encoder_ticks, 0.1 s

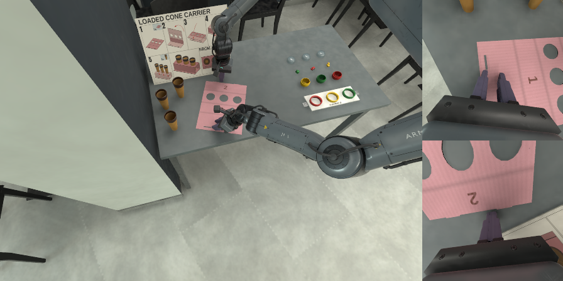R joints 27 46 -60 70 -56 -30 -158, 390 -384 13, -2 -5 -100, 95 -32 0, 0. L joints 33 3 -86 56 -5 -34 -119, 466 -108 20, 47 -33 -82, -57 -82 1, 24. Torso joints 686. Base. Camera 560 344 833, -6 -42 -91, -99 17 -1
2358,2574,1369,2844,1413,1702,255,0,2425,2080,1068,2687,1985,1661,695,24,686,0,0,2048

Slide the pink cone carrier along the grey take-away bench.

2358,2572,1368,2842,1415,1701,255,0,2423,2077,1066,2677,1987,1667,694,24,686,0,0,2048
